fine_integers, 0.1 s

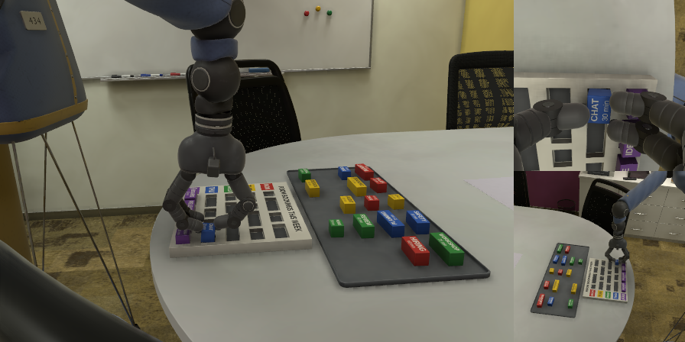R 575 -377 43, -12 7 -99, -99 -10 11, 17, tips 0 -21 159, 15 19 159, -15 18 160. Base. Camera 691 -1073 359, -4 96 -29, 100 3 -3
57521,-37694,4327,22985,-20917,-2096,1671,0,-2067,15863,1517,1858,15950,-1517,1848,15985,0,0,0

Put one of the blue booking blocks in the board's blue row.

57522,-37626,4020,23099,-21015,-1412,193,0,-1790,15739,1517,1760,15914,-1517,1579,15883,2,2,-2
